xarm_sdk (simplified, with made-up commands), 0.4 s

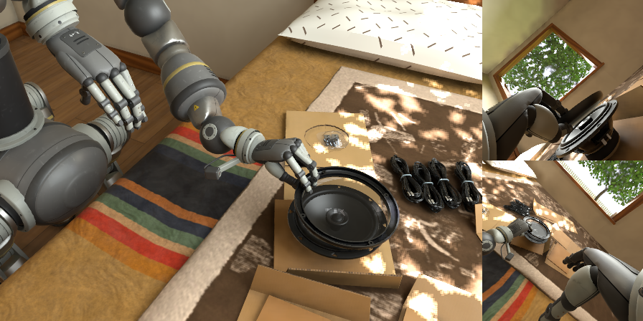R 573 -122 283, 0 0 -100, 100 0 0, 81, tips 13 -10 103, 18 89 104, 3 90 105, -11 90 102, -24 88 86. L 809 54 92, 82 -8 -56, -56 5 -83, 0, tips 12 -30 104, 20 -42 105, 3 -43 104, -9 -37 47, -19 -35 43. Camera 987 -483 629, -38 66 -65, 87 49 -1
right.set_servo_cartesian([573.0, -121.7, 282.6, 180.0, 0.2, 89.9])
right.set_gripper_position(850)
right.move_thumb(12.5, -10.4, 103.3)
right.move_index(17.8, 89.0, 104.3)
right.move_middle(3.3, 89.6, 105.3)
right.move_ring(-10.6, 89.9, 102.2)
right.move_little(-23.7, 87.8, 85.8)
left.set_servo_cartesian([809.0, 53.7, 92.0, -124.2, -0.2, -95.1])
left.set_gripper_position(0)
left.move_thumb(12.4, -30.4, 103.9)
left.move_index(20.2, -42.1, 104.9)
left.move_middle(2.6, -42.8, 103.6)
left.move_ring(-8.7, -36.6, 47.1)
left.move_little(-18.7, -35.0, 42.7)

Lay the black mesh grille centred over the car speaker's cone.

right.set_servo_cartesian([572.9, -121.7, 282.5, 180.0, 0.2, 89.9])
left.set_servo_cartesian([808.3, 48.7, 93.4, -123.8, 0.0, -95.1])
left.move_thumb(17.7, -60.1, 88.5)
left.move_index(15.6, -26.5, 97.1)
left.move_middle(4.5, -31.7, 96.9)
left.move_ring(-8.8, -36.7, 46.9)
left.move_little(-18.5, -35.0, 42.6)
